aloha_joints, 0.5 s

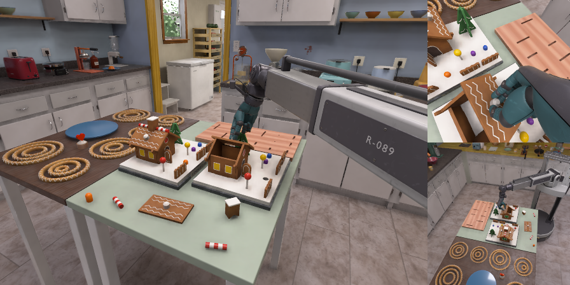R joints 29 92 213 14 -79 17, 711 -283 114, -15 53 -83, 71 -53 -47, 11, tips 15 34 122, 24 59 122, 7 61 123, -8 29 64, -17 31 57. Torso joints 687. Base. Camera 186 314 452, 66 -63 -41, -68 -73 1
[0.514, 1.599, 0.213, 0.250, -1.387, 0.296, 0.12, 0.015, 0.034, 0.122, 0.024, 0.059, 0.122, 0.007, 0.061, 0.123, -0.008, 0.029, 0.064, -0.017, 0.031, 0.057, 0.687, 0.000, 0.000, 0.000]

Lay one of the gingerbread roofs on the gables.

[0.514, 1.599, 0.213, 0.250, -1.387, 0.295, 0.16, 0.015, 0.032, 0.122, 0.024, 0.062, 0.123, 0.007, 0.063, 0.123, -0.009, 0.029, 0.064, -0.017, 0.031, 0.058, 0.687, 0.000, 0.000, 0.000]
